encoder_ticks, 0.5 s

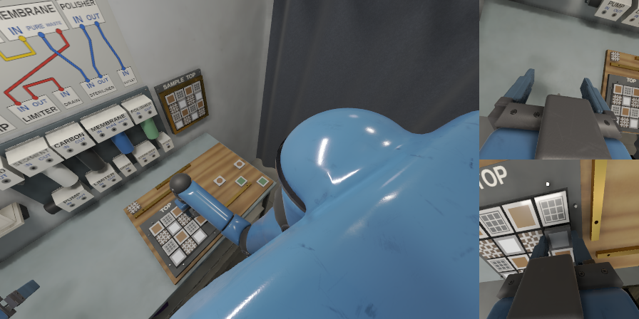R joints -9 6 104 0 -110 9, 460 -156 57, 0 0 -100, -1 -100 0, 47. L joints 22 8 137 14 -109 -13, 491 330 269, 60 0 -80, 0 -100 0, 94. Torso joints 740. Base. Camera 82 -56 820, 43 -46 -77, -73 -68 0
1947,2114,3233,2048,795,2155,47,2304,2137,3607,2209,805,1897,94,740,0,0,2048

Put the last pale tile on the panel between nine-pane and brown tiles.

1946,2115,3228,2048,798,2156,57,2304,2136,3607,2209,805,1897,94,740,0,0,2048
